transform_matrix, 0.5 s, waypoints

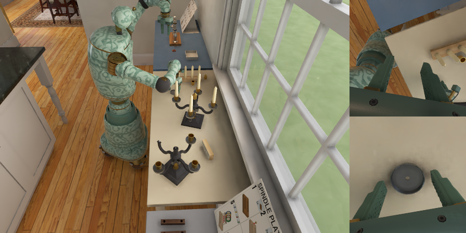R 449 -103 24, -1 1 -100, 80 -60 -1, 72. L 409 216 337, 0 0 -100, 82 -58 0, 44. Base. Camera 346 -1482 1023, 6 73 -68, 100 -8 0
right matrix: 0.596 0.803 -0.005 0.449 0.803 -0.596 0.006 -0.103 0.001 -0.008 -1.000 0.024; gripper: 0.072
left matrix: 0.575 0.818 -0.001 0.409 0.818 -0.575 -0.003 0.216 -0.002 0.001 -1.000 0.337; gripper: 0.044
base: 0.000 0.000 0.000

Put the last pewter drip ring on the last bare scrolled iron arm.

right matrix: 0.596 0.803 -0.003 0.449 0.803 -0.596 0.006 -0.103 0.003 -0.006 -1.000 0.014
left matrix: 0.575 0.818 0.000 0.409 0.818 -0.575 -0.007 0.216 -0.005 0.004 -1.000 0.336
